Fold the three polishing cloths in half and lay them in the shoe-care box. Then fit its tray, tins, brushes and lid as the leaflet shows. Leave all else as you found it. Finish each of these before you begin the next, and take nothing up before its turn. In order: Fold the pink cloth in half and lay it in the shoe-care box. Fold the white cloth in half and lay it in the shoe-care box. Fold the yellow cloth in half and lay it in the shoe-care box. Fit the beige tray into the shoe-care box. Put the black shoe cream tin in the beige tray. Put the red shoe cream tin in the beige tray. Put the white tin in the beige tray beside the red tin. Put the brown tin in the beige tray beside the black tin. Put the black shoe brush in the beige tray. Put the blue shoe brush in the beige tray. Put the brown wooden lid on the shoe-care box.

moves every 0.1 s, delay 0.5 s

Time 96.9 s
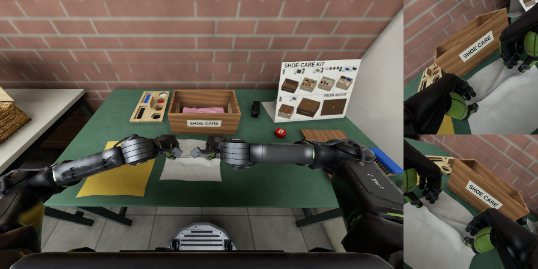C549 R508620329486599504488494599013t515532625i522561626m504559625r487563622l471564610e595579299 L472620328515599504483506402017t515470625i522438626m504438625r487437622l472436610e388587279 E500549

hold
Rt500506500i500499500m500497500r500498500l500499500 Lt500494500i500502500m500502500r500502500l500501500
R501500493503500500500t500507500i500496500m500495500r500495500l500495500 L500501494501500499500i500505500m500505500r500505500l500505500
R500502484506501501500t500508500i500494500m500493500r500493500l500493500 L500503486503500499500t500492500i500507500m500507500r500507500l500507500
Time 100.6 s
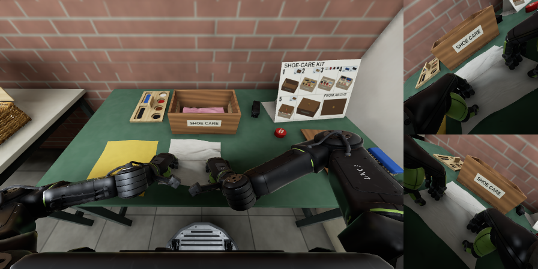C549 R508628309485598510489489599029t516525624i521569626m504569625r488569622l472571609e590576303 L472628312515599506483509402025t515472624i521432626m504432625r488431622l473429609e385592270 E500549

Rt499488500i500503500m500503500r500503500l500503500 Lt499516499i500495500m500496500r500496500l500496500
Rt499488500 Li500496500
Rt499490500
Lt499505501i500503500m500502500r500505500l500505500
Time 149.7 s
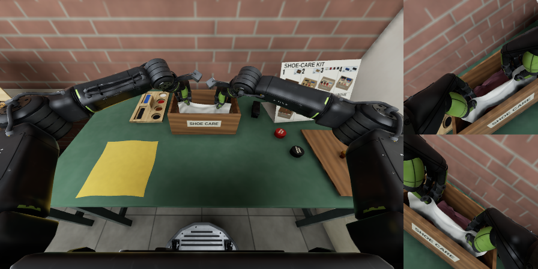C549 R519594375484598510488488599000t515543622i522555625m504555624r487551621l473553609e594556304 L485590375517598510489512401000t516460623i521445625m504447625r488451621l473449609e407553306 E500549

R500513513 L500514513
R499513515 L500512515
R500513516 L500513516
R500511517 L499513517
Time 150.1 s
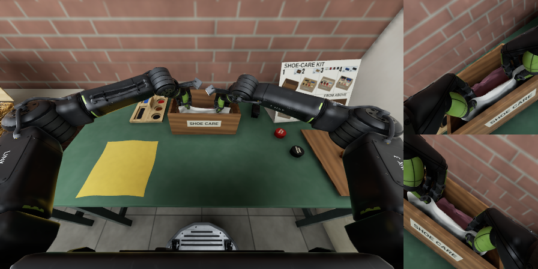C549 R519601376484598509488489599000t515543622i522555625m504555624r487551621l473553609e593559304 L485596376517598510488512401000t516460623i521445625m504447625r488451621l473449609e408556306 E500549

R500509517500500501500 L499512518
R500509517 L500512518
R500510516 L499512517
R499511515 L499513516e514504505
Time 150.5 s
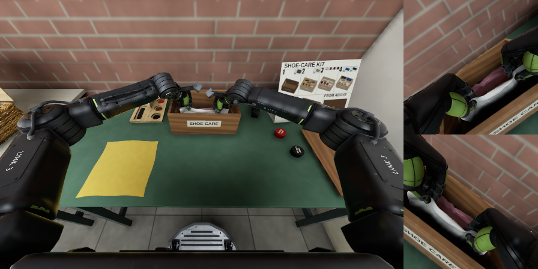C549 R519607383484598509488489599000t515543622i522555625m504555624r487551621l473553609e590562306 L485602382517598510488512401000t516460623i521445625m504447625r488451621l473449609e411559307 E500549

R500512513 L499514515
R500511511 L500514513
R500510509 L500514511
R500510508 L500514509
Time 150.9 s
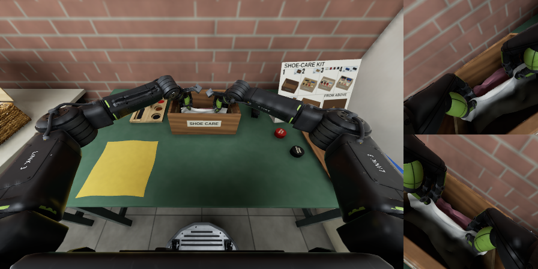C549 R519612391483598509488489599000t515543622i522555625m504555624r487551621l473553609e585564307 L485608390517598510488512401000t516460623i521445625m504447625r488451621l473449609e416562309 E500549

R500509507 L500513507500500500500
R500507505 L499512505
R500506504 L500510504
L500505502
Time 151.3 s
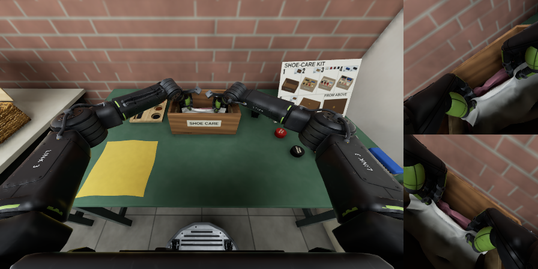C549 R519617396483598509488489599000t515543622i522555625m504555624r487551621l473553609e580566309 L485614397517598510488512401000t516460623i521445625m504447625r488451621l473449609e421564311 E500549

hold
hold
hold
hold
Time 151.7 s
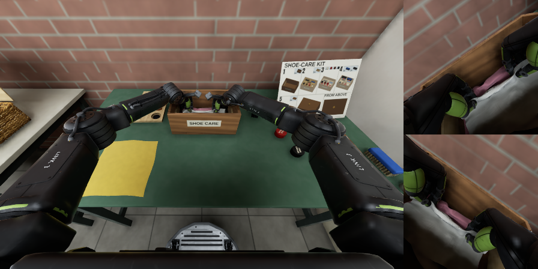C549 R519621400483598509488489599000t515543622i522555625m504555624r487551621l473553609e576568310 L485620401517598510488512401000t516460623i521445625m504447625r488451621l473449609e426567311 E500549

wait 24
R500495501503500500500 L499498500502499500500
R500491504505501501500 L499497501505499499500
R500489504506501501500 L500496501506499499500
R500490503506501501500t501509497 L500496501506499499500
R500493502t501505499i499494498m500499500r500502500l500502500 L500496500504500500500t501492497i499505498m500501499r499497500l499497500
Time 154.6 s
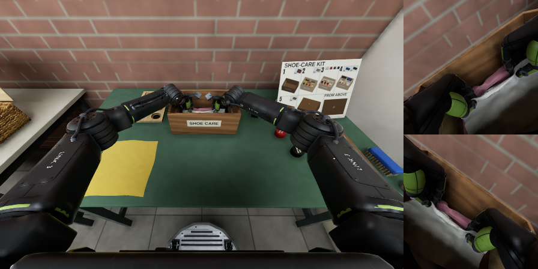C549 R519622400483598509488489599000t515543622i522555625m504555624r487551621l473553609e575569310 L485621401517598510488512401000t516460623i521445625m504447625r488451621l473449609e427568311 E500549

R500496501503500500500t500495501i499502499m500505500r500509500l500506500 L500497500503500500500t500501500i500498500m500495500r500492500l500494500
R500496501503500500500t500485502i499510500m500511501r501510500l500513500 L500496500503500499500t499512501i500489500m500487500r500481501l498485500
R500496500t500488502i500507500m500507501r500509500l499510500 L500496500t499509501i500493500m500492500r500489500l499491500
R500493500501500500500t500488502i500510501m500508501r500510500l500508500 L500492501501499500500t500512501i500490500m500491500r500491500l499489500
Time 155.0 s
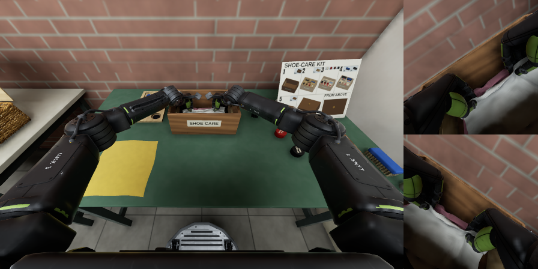C549 R519619402482597516489482598000t515543622i522555625m504555624r487551621l473553609e576569310 L485620402518597517490519402000t516460623i521445625m504447625r488451621l473449609e425569311 E500549

R500489501501500500500l500506500 L500488502m500494501r500496500l501493500
R500484501500500500500i500503500m499505500 L500482501500500500500m500492501r500496500
R500478501498500500500t500499500m499505500 L500478501498501500500m500492501e501486502
R500472499497500500500 L500471499497501500500m499493501e501480504
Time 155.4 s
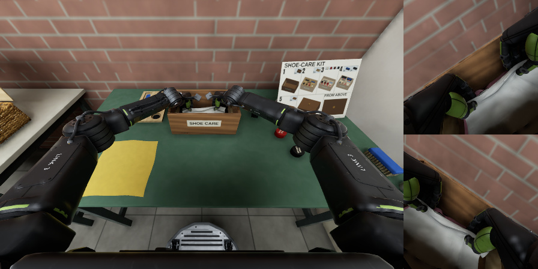C549 R519617403482596520490478597012t515534623i521561625m504562625r488559621l472562609e577569310 L485619403518596521490523403011t515465624i521440625m504439625r488439622l472439610e424570310 E500549

R501467496496499499500m500505501 L500464496496501501500m499494501
R501463491495499499500 L499459491495501501500
R500462487495499499500m500501500 L500458486495501500500m500498500
R500469486495499499500m500498500 L500465485495501500500m500503500
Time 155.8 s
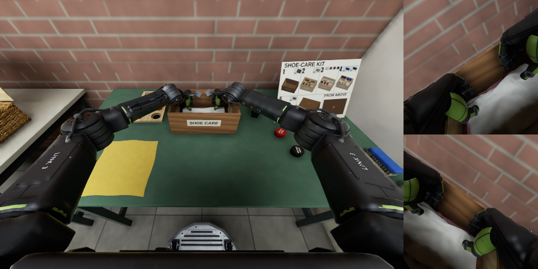C549 R519613404482596520490477597025t515526625i521567625m504565625r488568621l472569609e577567310 L485615404518596521491523403025t515474624i521433625m504435625r487433622l472430609e424568311 E500549

R500478487496499499500 L501475487495501501500
R500489492m500498500 L500487492
R500496497499500500500
hold
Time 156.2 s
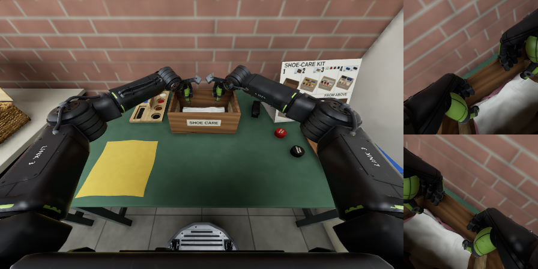C549 R519599401483597514489483598027t515527625i521567625m504570626r488568621l472570609e578559310 L485600401517597515490517402028t515474624i521433625m503429626r487432622l472430609e423559311 E500549

hold
R499504499i500501500 L498497498
R498511498501501499500t500499500l500501500 L495496497
R496519497502501498500 L491494497
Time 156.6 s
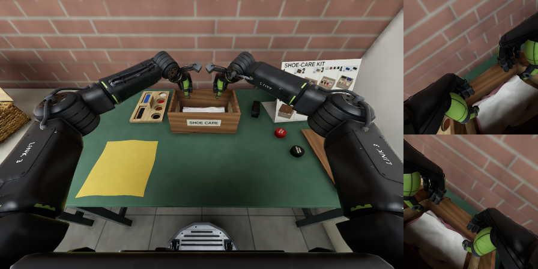C549 R519592398483598510488488598026t515526625i521567625m504568626r488568621l472570609e580554311 L485591397517598510489512401027t515474624i521433625m503432626r487432622l472430609e421554312 E500549

R494523497503501498500i500501500m500501500r500501500 L490493497
R494525498504501498500 L490493496
R495525498504501498500t500499500r500501500l500501500 L489493496
R495524497503502498500 L489493496
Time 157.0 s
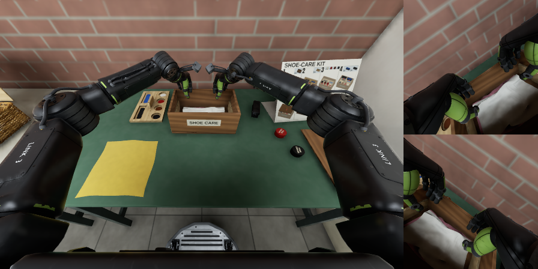C549 R519593398483598510488488599026t515526625i521567625m504568625r488568621l472570609e580554310 L484591397517598510489512401027t515474624i521433625m503432626r487432622l472430609e421554311 E500549

R495525497503502498500i500501500m500501500r500501500 L489492496e493496498
R495525498503501498500 L489493497e493496497
R496524498503501498500 L491493497e494496497
R496524498502501498500 L494497497
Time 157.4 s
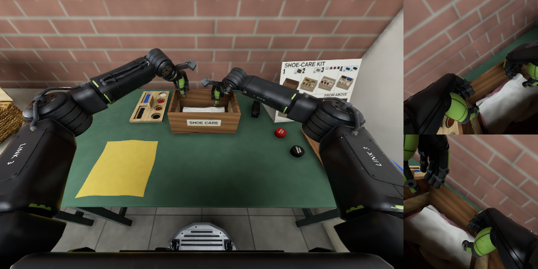C549 R517604397487598514489484598028t515526625i521568625m504568626r488569621l472570609e579559310 L480589396517598510489512401027t515474624i521433625m503432626r487432622l472430609e417553310 E500549

R496519498 L498497498
R497514499501500499500 L499498499
R498509499
R499504499500500499500
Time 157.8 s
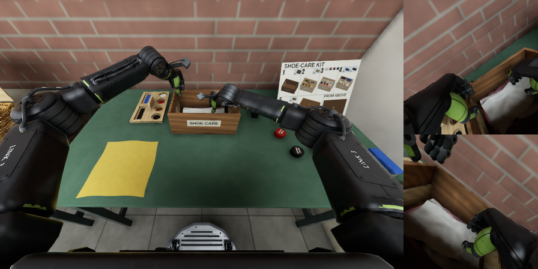C549 R515615397490598519491480598029t515525625i521569625m504569626r487570621l472571609e577565310 L475587395517598510489512401027t515474624i521433625m503432626r487432622l472430609e413552309 E500549

hold
hold
hold
hold
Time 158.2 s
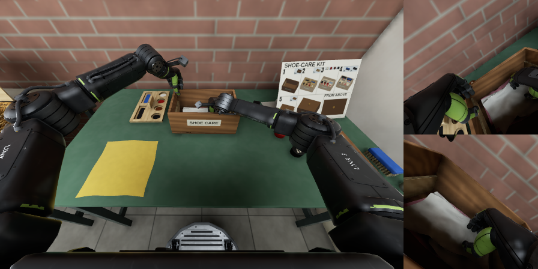C549 R513623397492598520491479597030t515525625i521569625m504569626r487570621l472571609e574569310 L474586394517598510488512401027t515474624i521433625m503432626r487432622l472430609e412551308 E500549

hold
R501499499 L501498498
hold
hold
L501499499
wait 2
R501499500497500499500 L500499499
R500500500495500498500
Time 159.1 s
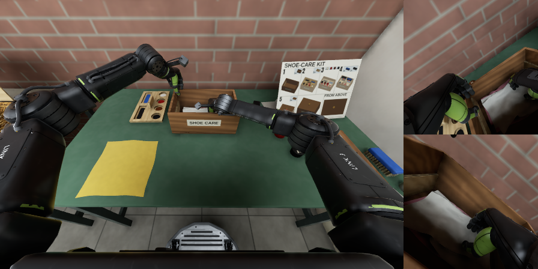C549 R513624397493598520491479597030t515525625i521569625m504569626r487570621l472571609e574569310 L474586394517598510489512401027t515474624i521433625m503432626r487432622l472430609e412551308 E500549

R499500500496500498500
R500501500498500499500
hold
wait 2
R500500499
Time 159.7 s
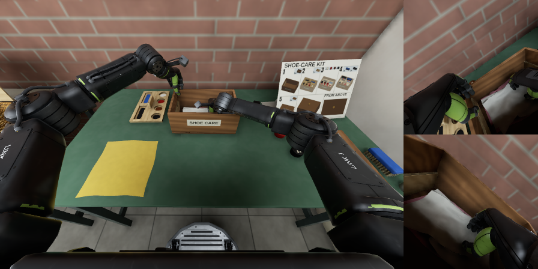C549 R513624397494598516490483598030t515525625i521569625m504569626r487570621l472571609e572569311 L474586394517598510489512401027t515474624i521433625m503432626r487432622l472430609e412551308 E500549

R500501498501500500500
R499501498t500499499
R498500498
R496500498
R494500498
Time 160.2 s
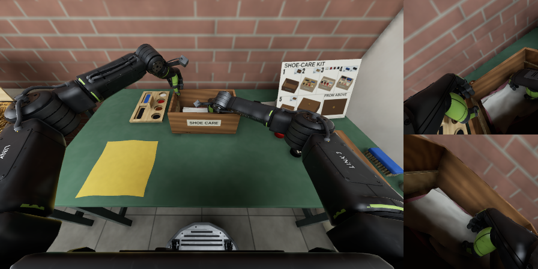C549 R513625397495599515490485598030t515525625i521569625m504569626r487570621l472571609e571568311 L474586394517598510489512401027t515474624i521433625m503432626r487432622l472430609e412551308 E500549

R493500498
R493500498t501501501i500498500m500498500r500494500l500495500
R494500498t501502500m500498499
R494500498t501502500l501495500
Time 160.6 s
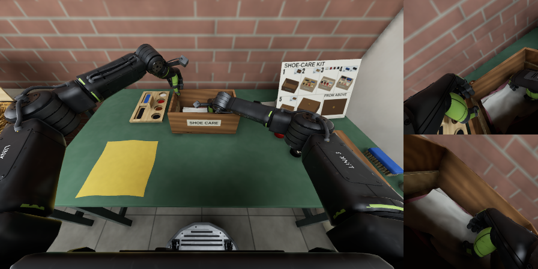C549 R512625397495599515490485598030t515525624i521569625m504569626r487570621l472571609e571569311 L474586395517598510489512401027t515474624i521433625m503432626r487432622l472430609e412551308 E500549

R496500498t501502500i500498500m500498500r500497500l501497500
Rt501497501i500502500m500502500r500506500l500505500
Ri500502500r500506500
Rt501495501m500502500
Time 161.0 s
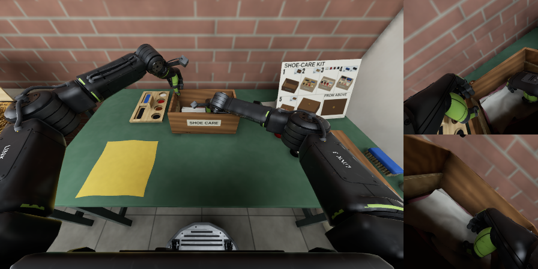C549 R510625397495599515490484598028t514525624i521569625m504569626r487567622l472569609e569569312 L474586395517598510489512401027t515474624i521433625m503432626r487432622l472430609e412551308 E500549

Rt501495501l500502500
Rt501495501
R501496499t501495501
R501488499t501495501
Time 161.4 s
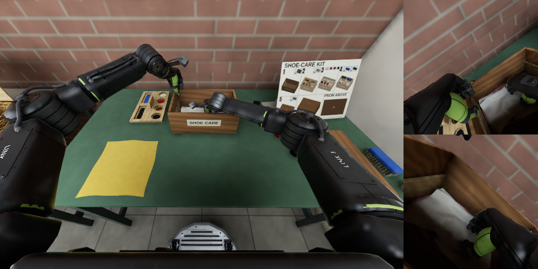C549 R508625396495599515490484598026t515527624i521568625m504568625r487567622l472568609e568569312 L474586395517598510489512401027t515474624i521433625m503432626r487432622l472430609e412551308 E500549

R501477499t500496501l500501500
R501467499t500501500
R503462497500499501500t500501499i500502500m500502500r500502500l500502500
R505459496499499503500
R507460495498499504500t499499499i500503500m500503500r500503500l500503500
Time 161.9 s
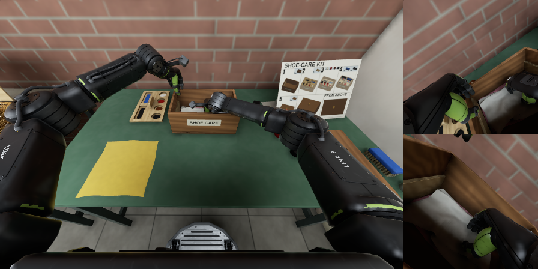C549 R508624396495599515490485598031t515523625i521569625m504569625r487570621l472571609e568569312 L474586395517598510489512401027t515474624i521433625m503432626r487432622l472430609e412551308 E500549

R508460494497498505500
R509462494497498505500t500498500i500502500m500503500r500503500l500503500
R508465495498499504500m500502500r500502500
R506470495498499503500t500498500i500502500
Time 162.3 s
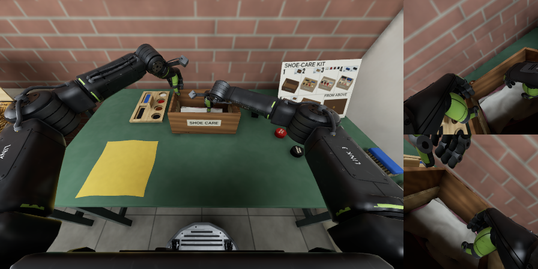C549 R509610396494599515490484598033t516523624i521570625m504570625r487571621l472573609e570562312 L474586394517598510489512401027t515474624i521433625m503432626r487432622l472430609e412551308 E500549

R504478496498499503500
R503485497
hold
hold
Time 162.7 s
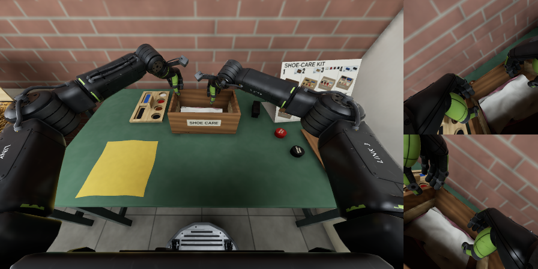C549 R512594394487598511489487598037t515521624i521573625m504573625r487574622l472576609e576555311 L474586394517598510489512401027t515474624i521433625m503432626r487432622l472430609e412551308 E500549

R500499499
hold
R501500498500499499500t500496500i500503500m500504500r500504500l500504500 L501500499
R502503498501496498500 L503502499501499502500
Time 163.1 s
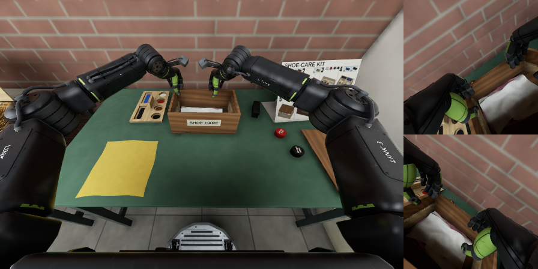C549 R513586393483598509488488599040t515520624i521574625m504574625r487575622l472577609e579551311 L474586394517598510489512401027t515474624i521433625m503432626r487432622l472430609e412551308 E500549

R503507497501493496500t500491500i500509500m500509500r500509500l500509500 L505506500501498505500r500499500
R504511496502489494500 L508509501501497507500
R504514496502487493500t500492500i500508500m500508500r500508500l501507500 L510512502502496508500i500499500l500499500
R504516496502487493500t500492500i500507500m500507500r500507500l501505499 L510514502502496508500
R501517496502487494500t500492500i500507500m500507500r500507500l500505499 L509517502501496506500
R498519496501487497500t500491500i500508500m500508500r500508500l500506497 L507521502501496504500
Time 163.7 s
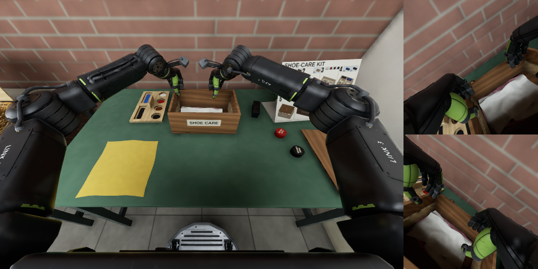C549 R513586392485598509485488598045t515517624i521577625m504577625r487577622l472580609e580551311 L475587395516598510489512401027t515474624i521433625m503432626r487432622l472430609e413551308 E500549

R495522496500488499500i500507500m500507500r500507500 L506525502501496502500
R495524497500489499500t500493500i500507500m500508500r500508500l500508497 L506527502500496500500
R495525497500491500500t500494500i500505500 L506528501500496500500e513512503
R497526497500494500500l499506497 L505528500e509512501
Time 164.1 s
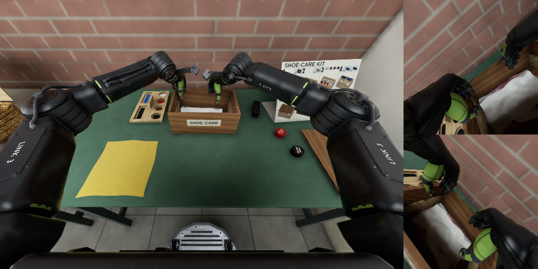C549 R515593391493599510467488594064t515508624i521586626m504586625r487587622l472590609e581553310 L478592396504599513493513401027t515474624i521432625m503432626r487431622l472430609e419552311 E500549

R498527497 L504528499e508514501
R499527497 L503528499
R499526498501500501500 L502526499
R500526498 L501524499
